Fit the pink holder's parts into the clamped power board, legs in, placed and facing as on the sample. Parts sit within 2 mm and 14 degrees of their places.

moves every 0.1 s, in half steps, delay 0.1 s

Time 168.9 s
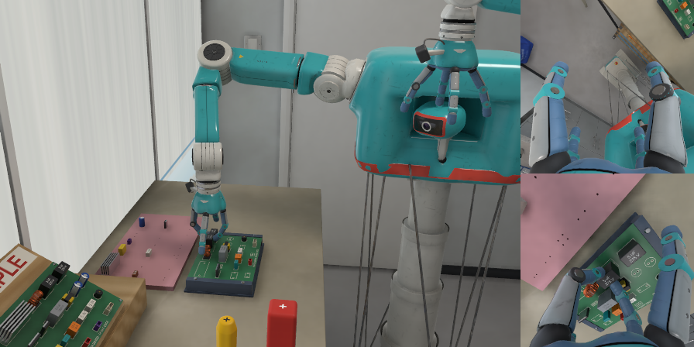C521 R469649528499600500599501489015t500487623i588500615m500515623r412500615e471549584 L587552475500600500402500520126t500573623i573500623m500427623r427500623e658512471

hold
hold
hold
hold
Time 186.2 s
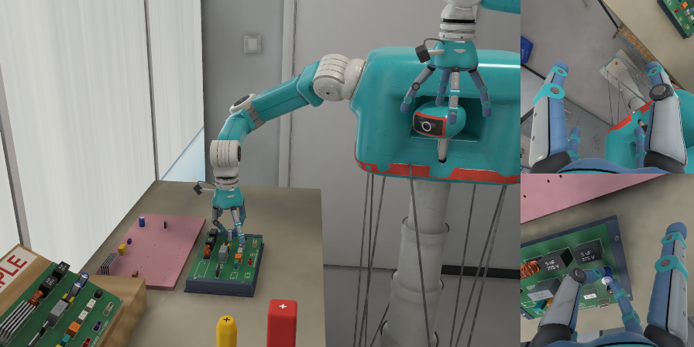C521 R482652542505600499591496540013t500486624i592500612m500513625r408500612e493589613 L587552475500600500402500520126t500573623i573500623m500427623r427500623e658512471

Rt500497500m500504500
Rt500497499i501500499m500505499r499500499
Rt500499499i503500498m500503499r497500498
Ri503500497m500501499r497500497
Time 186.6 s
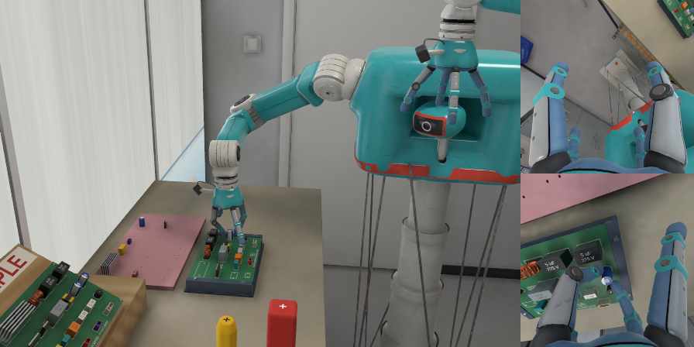C521 R482652542505600499592495540021t500483623i592500612m500517624r408500612e493589613 L587552475500600500402500520126t500573623i573500623m500427623r427500623e658512471

R500496500i504500497
R497484501500496500500r497500498
R493472502500490500500t500499500m500501500
R475472511500468500500
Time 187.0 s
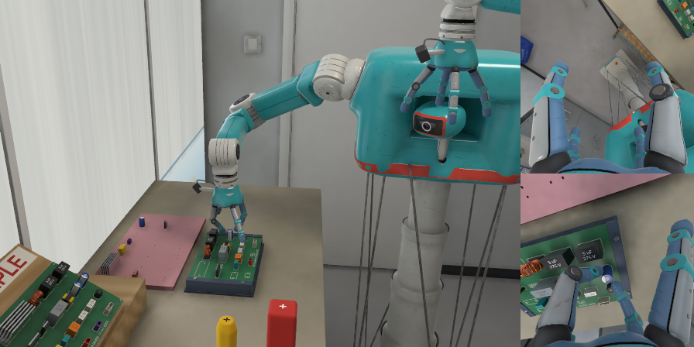C521 R481650542506600499591495542021t500483623i595500609m500517623r404500609e493589613 L587552475500600500402500520126t500573623i573500623m500427623r427500623e658512471

R456476519499440502500
R436482527499416502500r499500499e479450506
R426486530499402502500r498500498e480452502
R422490531497394503500
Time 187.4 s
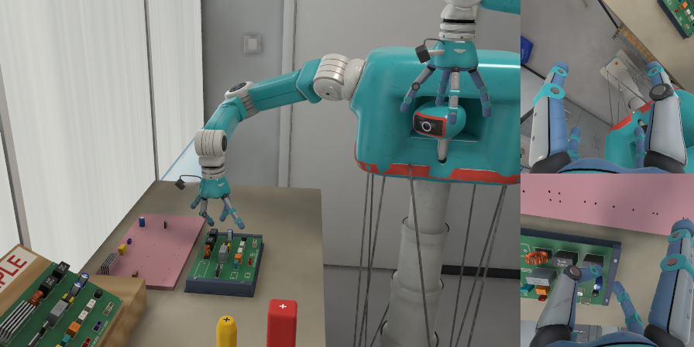C521 R471646546505600502560496580023t500482623i596500609m500518623r405500610e489580614 L587552476500600500402500520126t500573623i573500623m500427623r427500623e658512471

R421492533497394503500
R421494533497394501500
R421496533497394501500
R421498533497394501500
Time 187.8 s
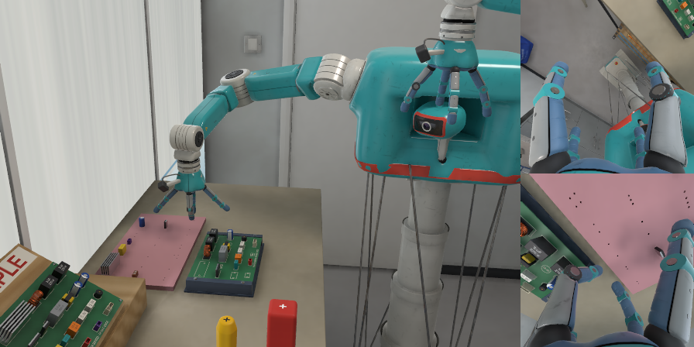C521 R453644553502600502486498599023t500482623i596500609m500518623r405500610e486571613 L587552476500600500402500520126t500573623i573500623m500427623r427500623e658512471

R424500531497396501500
R424502531497398501500
R424504531497396501500
R425508529497396501500
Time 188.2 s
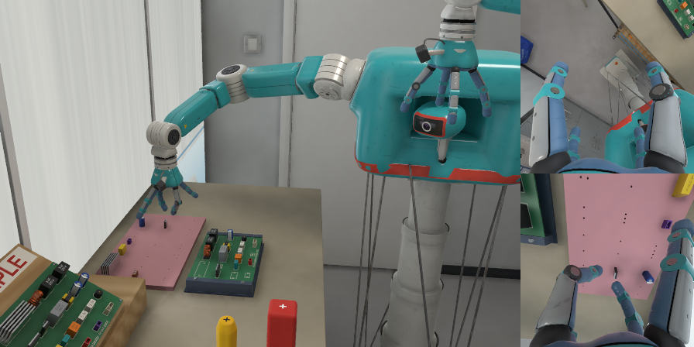C521 R437645560501600502421499561023t500482623i596500609m500518623r405500610e483567610 L587552476500600500402500520126t500573623i573500623m500427623r427500623e658512471

R426510530498400499500e487522468
R433512528500410500500
R445516524500422500500
R461518516499444502500
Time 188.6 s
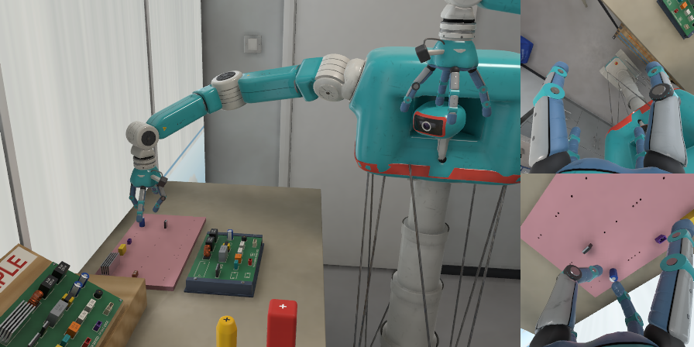C521 R422648566501600501400501496023t500482623i596500609m500518623r405500610e480570604 L587552476500600500402500520126t500573623i573500623m500427623r427500623e659512471

R478522509499468502500
R492518504500486500500
R497506501
hold
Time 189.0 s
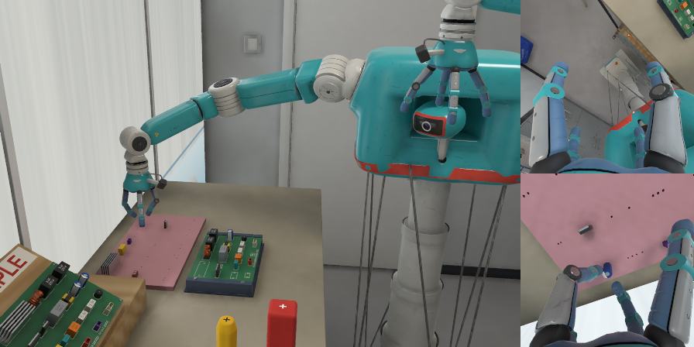C521 R417652568501600500403501475023t500482623i596500609m500518623r405500610e478574598 L587552475500600500402500520126t500573623i573500623m500427623r427500623e658512471

hold
hold
R499506502
R499514502499502502500t500504500m500495500
R502514501t500505500m500494500
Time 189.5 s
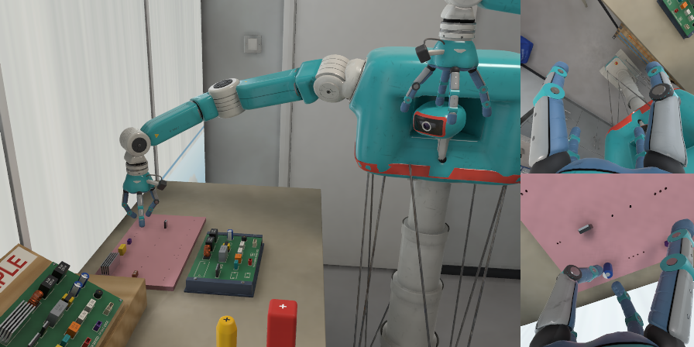C521 R417653568501600501403501475023t500482623i596500609m500518623r405500610e478575598 L587552475500600500402500520126t500573623i573500623m500427623r427500623e658512471

R502512501t500505500
Rt500505500m500494499
R499502502t500501500m500498499
R499500502t500502498i498500501m500495497r500500499
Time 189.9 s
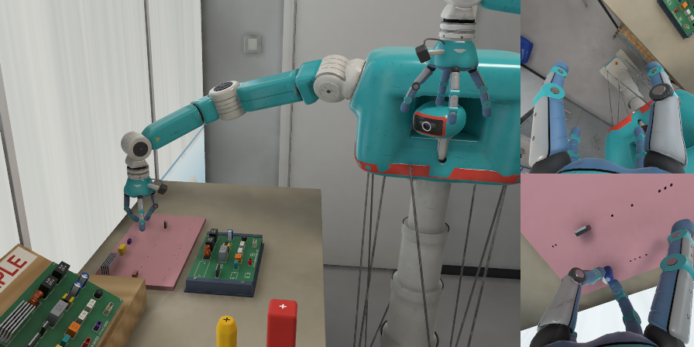C521 R417656568500600500403500475013t500487623i596500609m500514624r405500610e479577597 L587552476500600500402500520126t500573623i573500623m500427623r427500623e658512471

Ri497500503m500495497r501500501
Rt500504498i495500504m500494498r501500501
Rr501500500
hold
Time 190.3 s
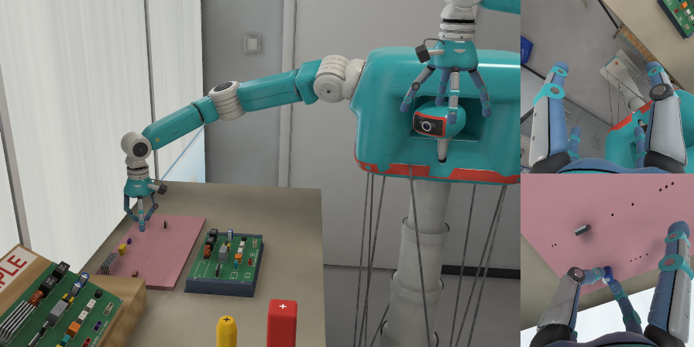C521 R417656568500600500403500476012t500487623i592500612m500513623r407500612e479577597 L587552476500600500402500520126t500573623i573500623m500427623r427500623e658512471

Ri497500502r501500500
Rr503500502
R500488500
R504476499500504500500
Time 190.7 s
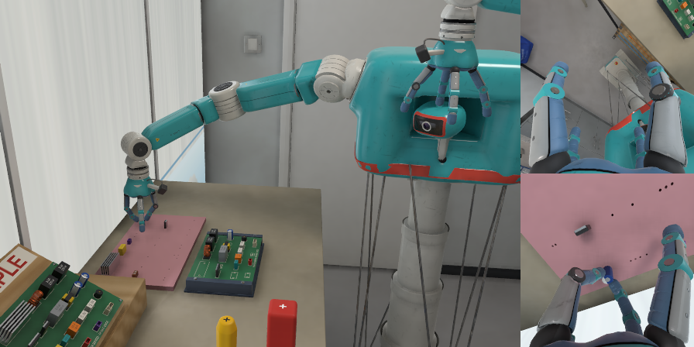C521 R417656568500600500403500476012t500487623i589500614m500513624r410500613e479577597 L587552475500600500402500520126t500573623i573500623m500427623r427500623e658512471

R520466490500528500500
R541464480500556500500
R558468473500576500500e511476537
R566474467500590500500e515482537
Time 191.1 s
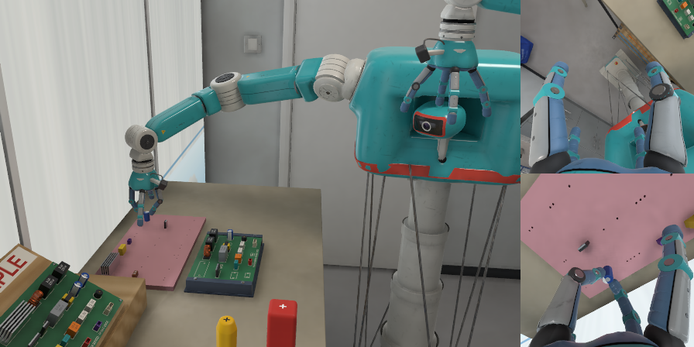C521 R423649565499600501400499504012t500487623i589500614m500513624r411500614e479571602 L587552476500600500402500520126t500573623i573500623m500427623r427500623e658512471

R568480466498596499500e513488530
R569482464498600499500e513502523
R571482465499602497500e516512522
R574484464501604498500e513512517
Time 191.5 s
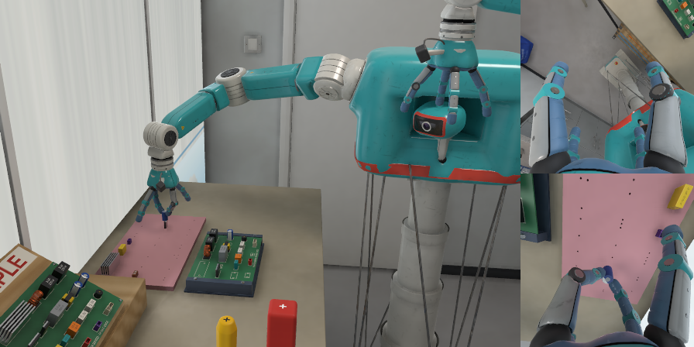C521 R438645557499600500427499568012t500487623i589500614m500513624r411500614e482569609 L587552475500600500402500520126t500573623i573500623m500427623r427500623e658512471

R576486462501604498500e511514512
R574488462500604500500e510518508
R574490464500604500500e509524503
R574492462500606500500e508532496
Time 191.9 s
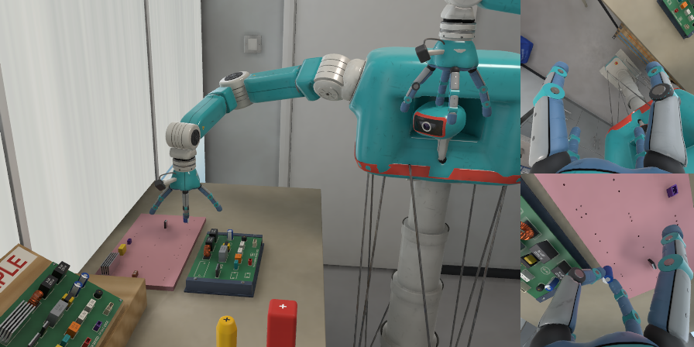C521 R452643550500600501486499599012t500487623i589500614m500513624r411500614e485572612 L587552475500600500402500520126t500573623i573500623m500427623r427500623e658512471

R574494462501606498500
R574496462501606498500
R576498462500608500500
R569506464500598500500
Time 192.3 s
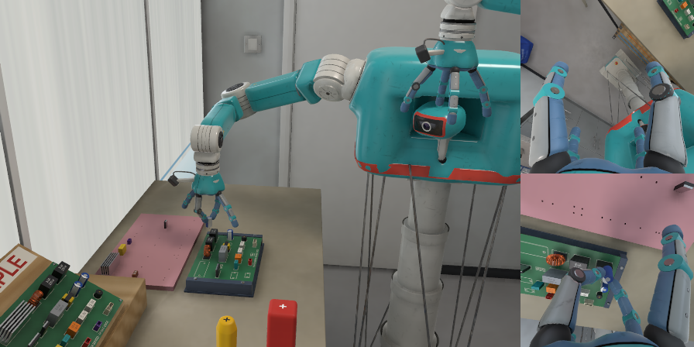C521 R470642540500600501568500574012t500487623i589500614m500513624r411500614e487580611 L587552475500600500402500520126t500573623i573500623m500427623r427500623e658512471

R559516469501584498500e517562476
R538524481501556498500
R515530492
R502524501500504500500
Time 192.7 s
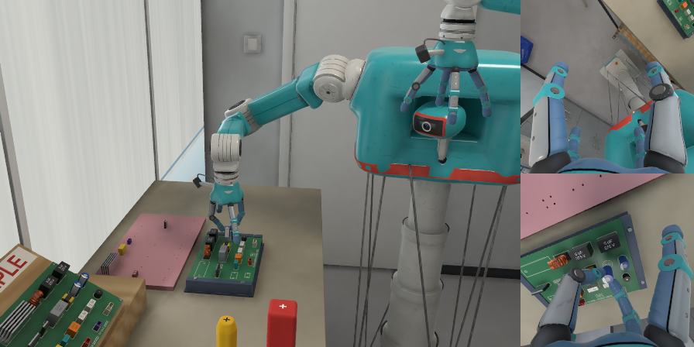C521 R481646534500600501595500530012t500487623i589500614m500513624r411500614e490591606 L587552475500600500402500520126t500573623i573500623m500427623r427500623e658512471

hold
hold
hold
hold
R502500501501500496500
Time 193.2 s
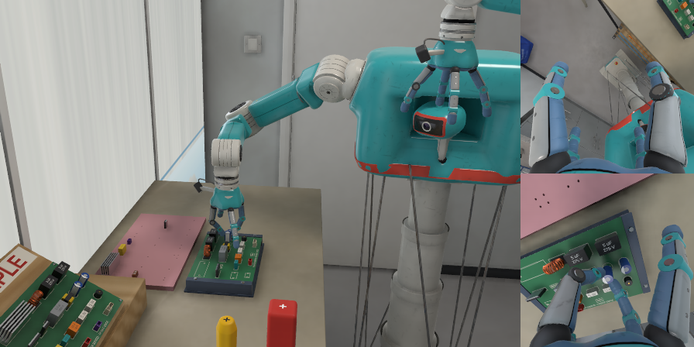C521 R481649534500600501595499530012t500487623i589500614m500513624r411500614e490593606 L587552475500600500402500520126t500573623i573500623m500427623r427500623e658512471

R503502499501500492500
R503504499
R500504500
R499504502
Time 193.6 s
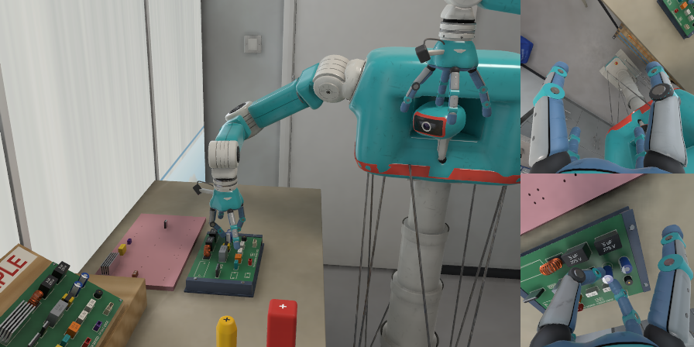C521 R481650534504600501595496530012t500487623i589500614m500513624r411500614e490593605 L587552475500600500402500520126t500573623i573500623m500427623r427500623e658512471

R501504503
R501504503
hold
R500498500
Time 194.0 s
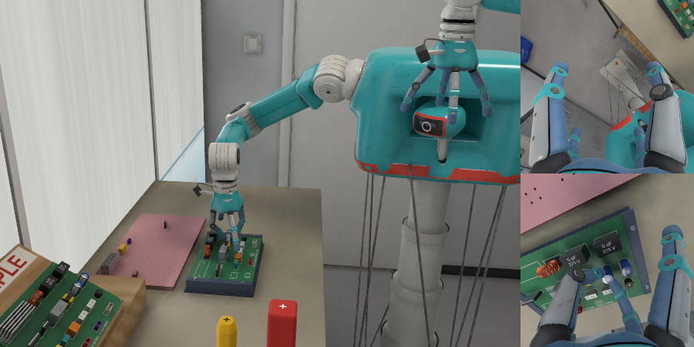C521 R481651534504600501595496530012t500487623i589500614m500513624r411500614e491594605 L587552475500600500402500520126t500573623i573500623m500427623r427500623e658512471

hold
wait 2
R500500500502498501500t500502500m500497499
R500502500t500501500m500499500
Rt500498500m500502500
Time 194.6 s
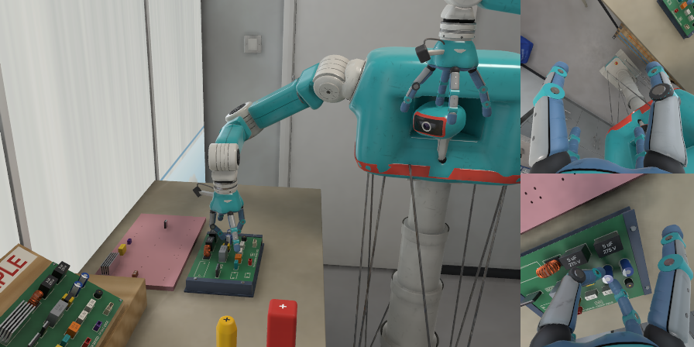C521 R481651534504600502595496531013t500487624i589500614m500513624r411500614e490594605 L587552476500600500402500520126t500573623i573500623m500427623r427500623e658512471

Rt500497500m500503500
R501500503t500496499m500503499
Rt500498500i501500499m500503500r499500499
Ri504500497m500502500r496500497
